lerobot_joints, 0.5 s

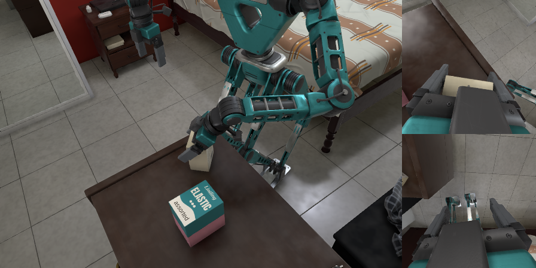R joints 97 40 -84 105 -82 99 -114, 430 -150 211, 0 0 -100, 0 -100 0, 94. L joints 49 40 -49 91 -105 62 156, 556 132 74, 35 -56 -75, -85 -52 0, 94. Torso joints 81. Camera 903 611 749, -44 -52 -73, -69 72 -10
{"right_j1.pos": 97.4, "right_j2.pos": 40.1, "right_j3.pos": -84.2, "right_j4.pos": 105.0, "right_j5.pos": -81.7, "right_j6.pos": 98.7, "right_j7.pos": -114.2, "right_grip.pos": 100, "left_j1.pos": 48.8, "left_j2.pos": 40.1, "left_j3.pos": -49.3, "left_j4.pos": 91.0, "left_j5.pos": -104.8, "left_j6.pos": 61.9, "left_j7.pos": 155.8, "left_grip.pos": 100, "t1.pos": 80.8}

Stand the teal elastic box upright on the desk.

{"right_j1.pos": 97.4, "right_j2.pos": 40.1, "right_j3.pos": -84.2, "right_j4.pos": 104.9, "right_j5.pos": -81.7, "right_j6.pos": 98.7, "right_j7.pos": -114.3, "right_grip.pos": 100, "left_j1.pos": 48.7, "left_j2.pos": 48.3, "left_j3.pos": -45.6, "left_j4.pos": 101.7, "left_j5.pos": -106.6, "left_j6.pos": 64.8, "left_j7.pos": 169.0, "left_grip.pos": 100, "t1.pos": 80.7}
